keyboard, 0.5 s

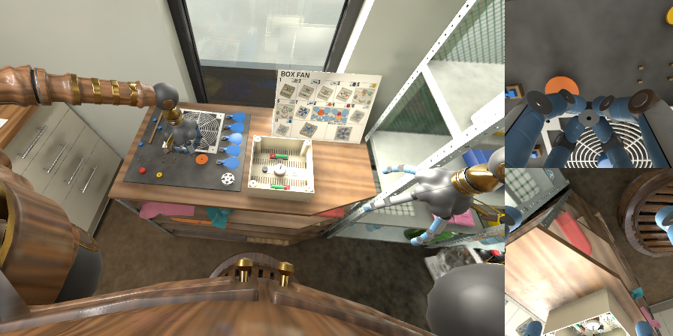R 450 607 222, -14 99 10, -98 -12 -16, 195, tips 0 -110 179, 109 0 179, 0 109 179, -109 0 179. L -267 736 513, 0 100 1, -83 1 -56, 17, tips 0 19 178, 19 1 178, 1 -18 177, -18 0 178. Base. Head 6 60. Camera 821, 0 87 50, 100 0 0

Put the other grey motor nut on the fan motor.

R> d1 f1 L> d134 r24 s22 q2 l1 x15 index 1 0 1 middle -1 -2 1 ring -1 1 1
